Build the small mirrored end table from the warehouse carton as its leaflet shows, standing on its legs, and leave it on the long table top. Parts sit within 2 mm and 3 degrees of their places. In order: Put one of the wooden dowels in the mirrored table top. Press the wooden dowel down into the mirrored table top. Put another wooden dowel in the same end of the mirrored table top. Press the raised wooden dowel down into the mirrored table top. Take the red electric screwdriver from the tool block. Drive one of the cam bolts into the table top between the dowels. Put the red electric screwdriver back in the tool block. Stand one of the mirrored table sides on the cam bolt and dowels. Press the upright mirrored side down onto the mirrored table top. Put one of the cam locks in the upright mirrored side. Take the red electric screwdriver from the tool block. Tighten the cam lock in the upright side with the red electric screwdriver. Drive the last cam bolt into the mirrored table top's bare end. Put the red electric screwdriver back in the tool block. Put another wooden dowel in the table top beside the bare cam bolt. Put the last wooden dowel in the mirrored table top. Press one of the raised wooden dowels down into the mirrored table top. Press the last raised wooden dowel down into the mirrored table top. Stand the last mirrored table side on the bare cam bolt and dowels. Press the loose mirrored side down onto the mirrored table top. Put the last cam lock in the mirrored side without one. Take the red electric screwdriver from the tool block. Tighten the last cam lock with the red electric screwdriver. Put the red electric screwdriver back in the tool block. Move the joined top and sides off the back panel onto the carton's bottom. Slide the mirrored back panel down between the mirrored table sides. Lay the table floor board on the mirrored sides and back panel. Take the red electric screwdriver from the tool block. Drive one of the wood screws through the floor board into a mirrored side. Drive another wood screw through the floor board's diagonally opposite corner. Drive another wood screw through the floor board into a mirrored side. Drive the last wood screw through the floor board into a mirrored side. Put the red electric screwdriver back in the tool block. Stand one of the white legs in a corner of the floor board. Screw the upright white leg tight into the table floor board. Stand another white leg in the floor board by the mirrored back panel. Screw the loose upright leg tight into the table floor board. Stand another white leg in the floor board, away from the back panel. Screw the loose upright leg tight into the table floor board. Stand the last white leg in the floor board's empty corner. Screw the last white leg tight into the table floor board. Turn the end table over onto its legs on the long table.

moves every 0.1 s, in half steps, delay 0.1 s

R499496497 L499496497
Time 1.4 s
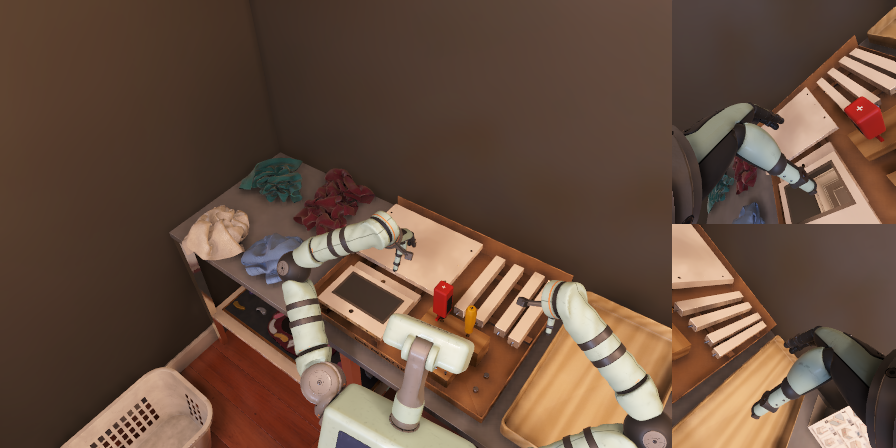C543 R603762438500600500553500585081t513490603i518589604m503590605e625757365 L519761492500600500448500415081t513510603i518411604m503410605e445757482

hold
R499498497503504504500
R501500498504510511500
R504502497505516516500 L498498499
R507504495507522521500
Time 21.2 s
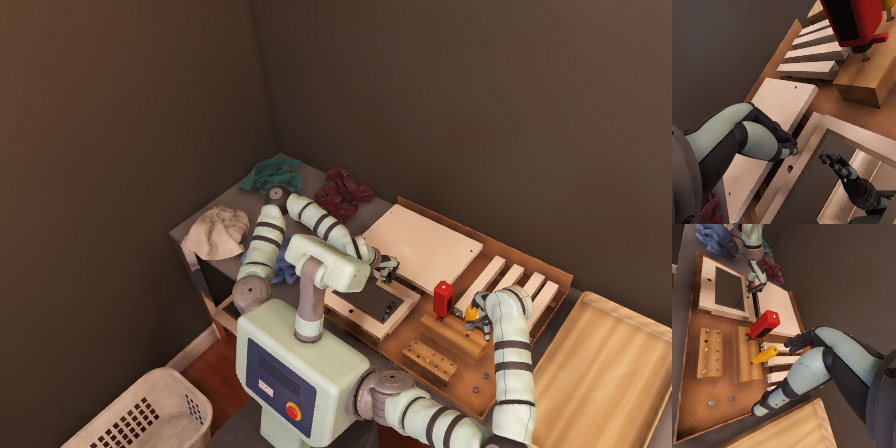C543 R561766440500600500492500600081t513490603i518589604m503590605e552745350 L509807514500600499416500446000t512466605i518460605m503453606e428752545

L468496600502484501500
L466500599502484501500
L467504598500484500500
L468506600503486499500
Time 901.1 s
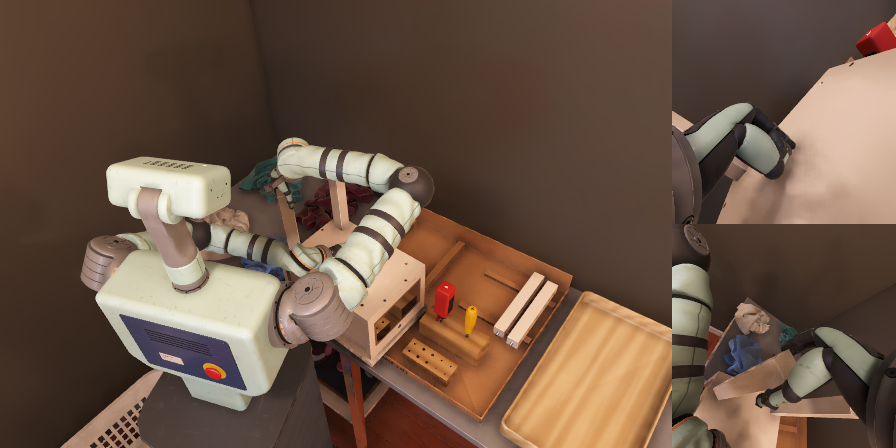C543 R444719511501600500440501580067t513499604i518579606m504579606e520672456 L485780507533591527430542443000t518463568i514461604m505463562e383733496

R499500502499394502500
R499498502498394504500
R499498502496402503500
R498500499497414501500
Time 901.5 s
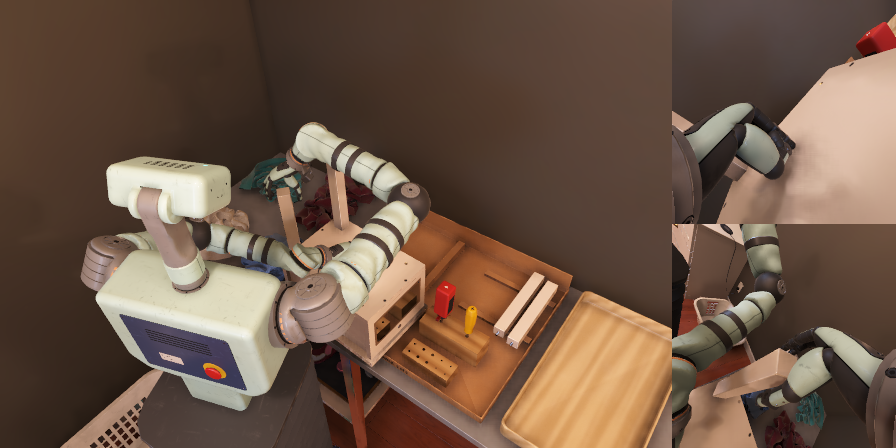C543 R444719511500600501401500513067t513499605i518579606m504579606e519685459 L485780507533591527430542443000t518463568i514461604m505463562e383733496

R498500499500438500500 Li501507496
R498498499500472500500 Li501507497
Li501506497
Li500506497
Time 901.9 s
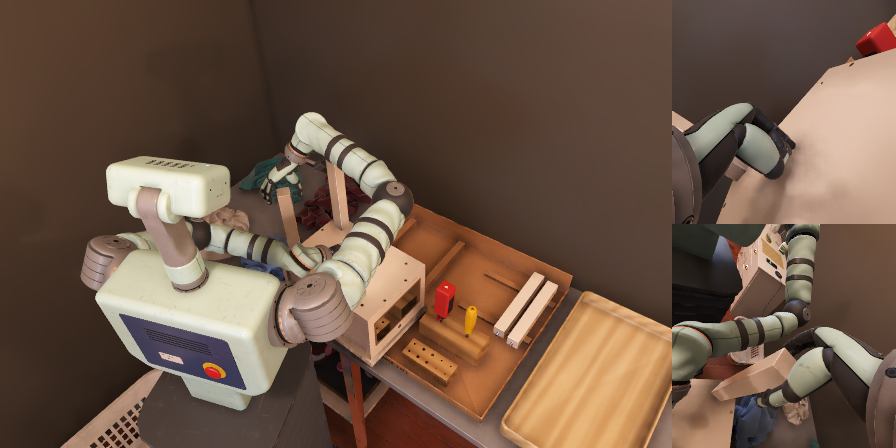C543 R444719511500600501403500477067t513499605i518579606m504579606e511688465 L484780507533590527430543443000t518463568i514460605m505463562e383734496

Li501507496
Li502509495
Li501509496
hold
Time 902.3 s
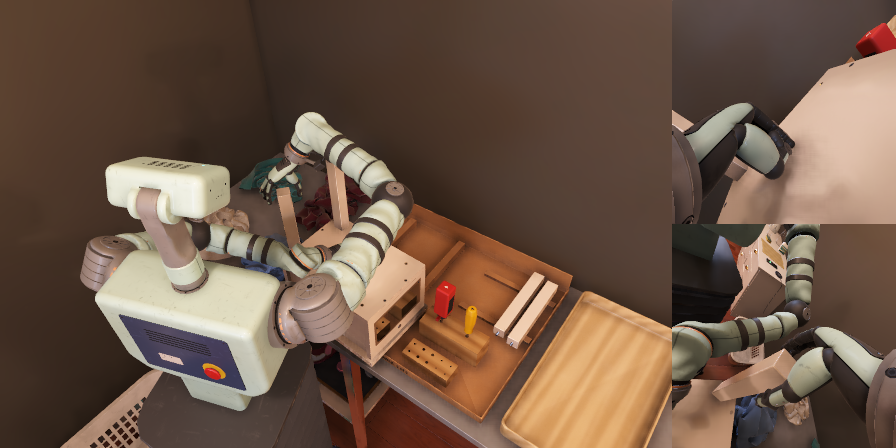C543 R444719511500600501403500477067t513499605i518579606m504579606e511688465 L484780507533590527430543443000t518463568i514458604m505463562e383734496

hold
Rt500505500i500497499m500496499 Li501509496
hold
Rt500505500i500497500m500495500 Li502510496
Rt500505500i500494500m500495500
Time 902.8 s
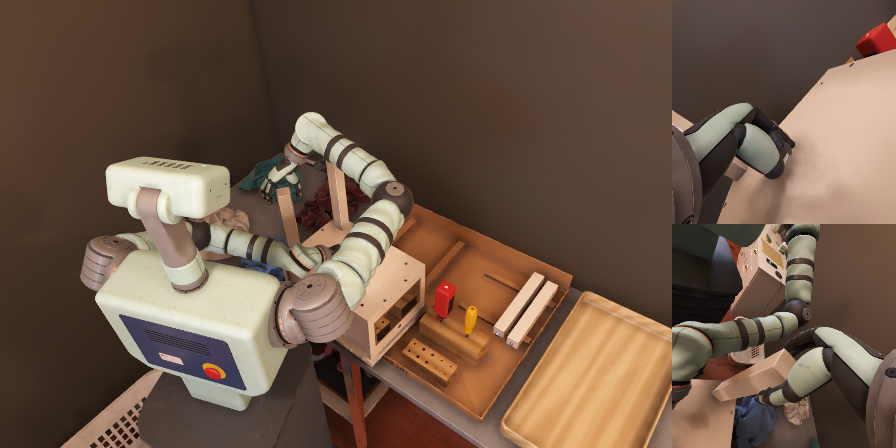C543 R444719511500600501403500477060t513504605i518576605m504575605e511688465 L485780507533590527430543443000t518463568i514459604m505463562e383733496

Rt500505500m500495500
Rt500505500m499495500 Li502510496
Rt500504500i500495500m499495500 Li502511496
Rt500504500i500495500m500495500
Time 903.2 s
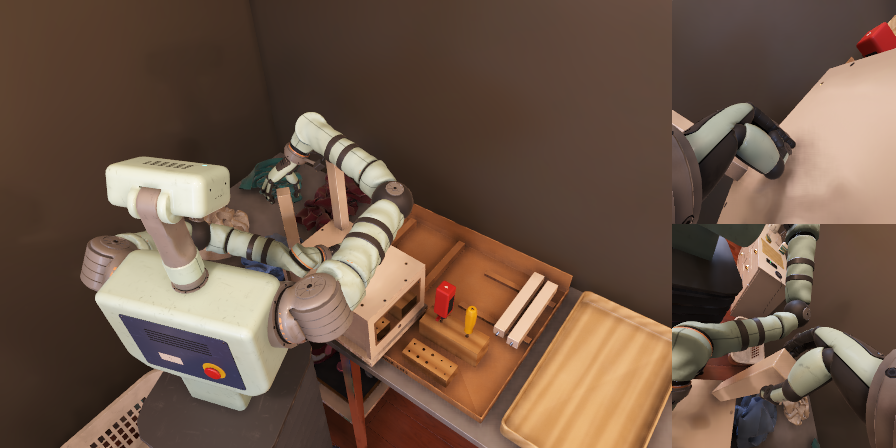C543 R443719511500600501403500477049t513508605i518571605m503570605e511688465 L484780507533590527430543443000t518463568i516459605m505463562e382733496

Rt500504500i500495500m500495500
Rt500504500i500495500m500495500 Li497509496
Rt500504500i500495500m500495500 Li496508496
Rt500504500i500495500m500495500 Li497509496
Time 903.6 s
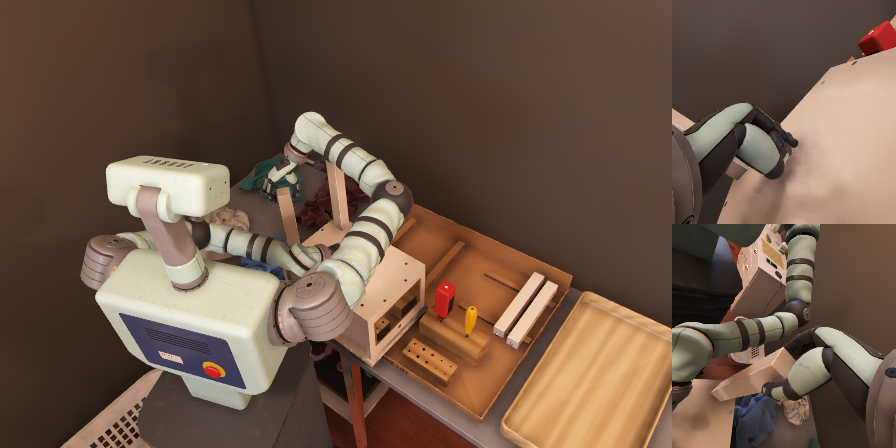C543 R443719512500600500403500477039t513513605i518565605m503564605e511688465 L484780507533591526430542442000t518463567i518461604m505463562e382733496

Rt500504500i500495500m500495500
Rt500504500i500495500m500495500 Li502509496
Rt500499500i500495500m500495500
Rt500506499i500497499m500499499
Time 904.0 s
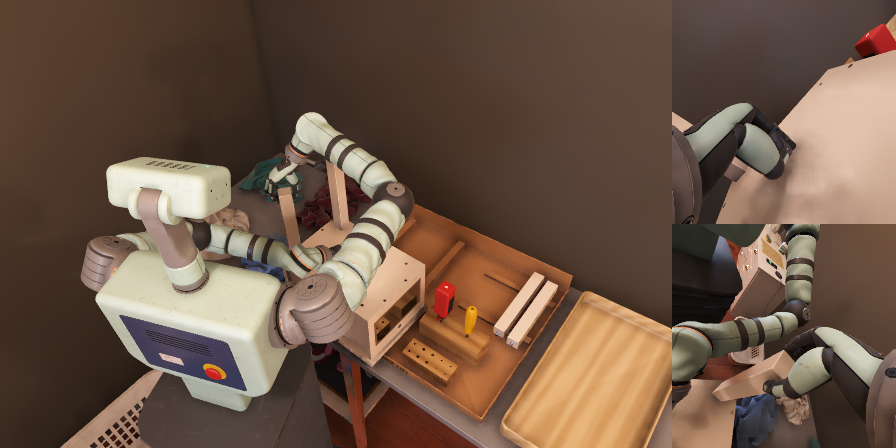C543 R444719511500600501403500477031t513515605i518560605m503559605e511688465 L485780506533591527430542443000t518463567i515462604m505463562e383734496

Rt501517496i499492497m500497498
Rt502528492i499487496m500494497
Rt502527491i499484495m500492497
Rt502526492i499483495m501490497 Li501508497
Li501507497
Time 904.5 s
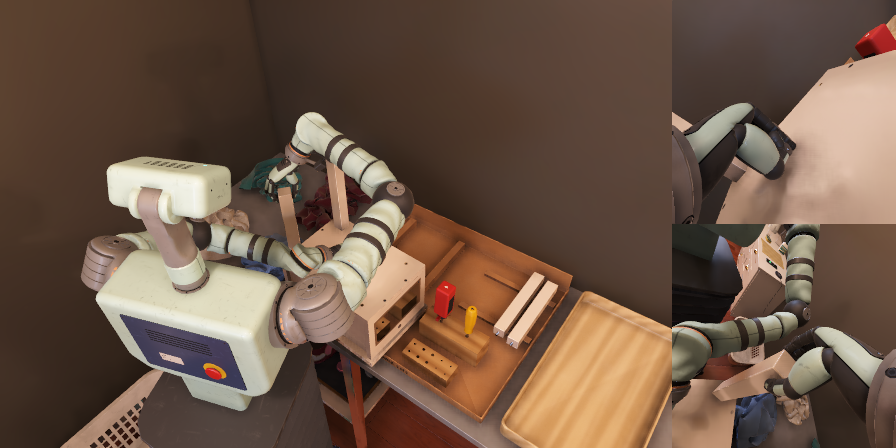C543 R444719511500600501403500477028t513518604i518559605m503559605e511688465 L485780506533591527430542443000t518463567i515462604m505463562e383733496

hold
Ri500483495 Li498506497
Li500505497
hold
